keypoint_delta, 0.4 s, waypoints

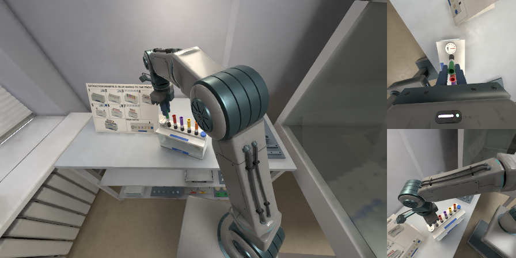R -128 393 471, 0 100 0, 36 0 93, 18. Base. Camera 641, 0 74 68, 100 0 0

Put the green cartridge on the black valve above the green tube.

R500509500506501517493500483 B500500500
